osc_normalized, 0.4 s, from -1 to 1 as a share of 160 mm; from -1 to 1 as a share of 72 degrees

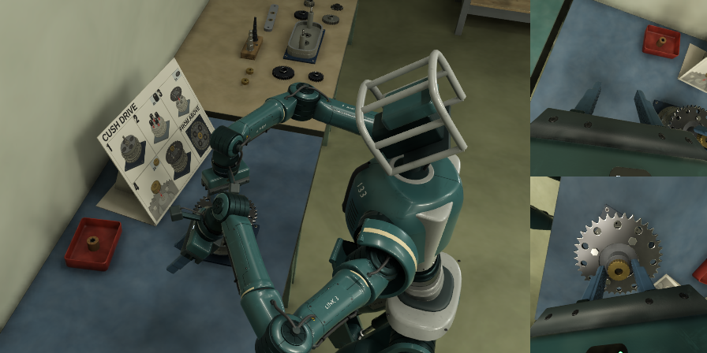R 453 74 1005, 0 0 -100, 65 76 0, 45. L 463 325 1069, 55 14 -82, 22 -98 -2, 59. Base. Camera 4 1147 2168, 23 -70 -67, -94 -35 5

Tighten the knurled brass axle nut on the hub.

[0.001, -0.003, 0.001, 0.002, -0.005, 0.660, 0.19, 0.000, 0.000, 0.000, 0.000, 0.000, 0.000, -0.08, 0.000, 0.000, 0.000]
